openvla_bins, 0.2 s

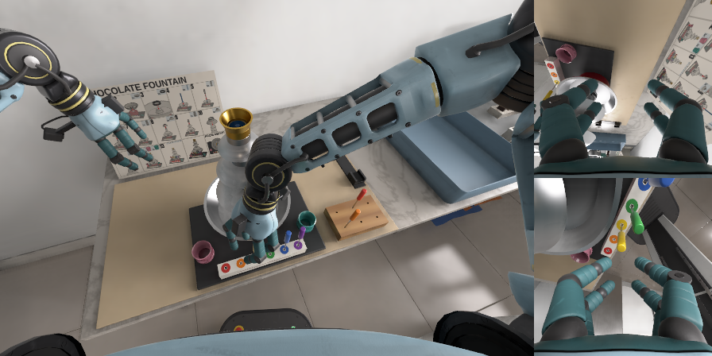R -41 145 454, -21 76 61, 73 54 -42, 29, tips 18 -22 131, 19 23 131, -19 20 131, -19 -20 131. L -298 -67 492, 23 47 85, -46 -72 52, 65, tips 18 40 131, 19 -41 131, -19 -40 131, -19 40 131. Base. Head -3 54. Camera 638, 0 -59 -81

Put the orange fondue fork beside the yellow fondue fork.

151 112 120 128 128 128 65 128 128 128 128 127 128 128 128 128 128 128 128 128 128 128 128 128 128 147 128 128 128 128 128 128 128 128 128 128 128 128 128 128 128 128 128
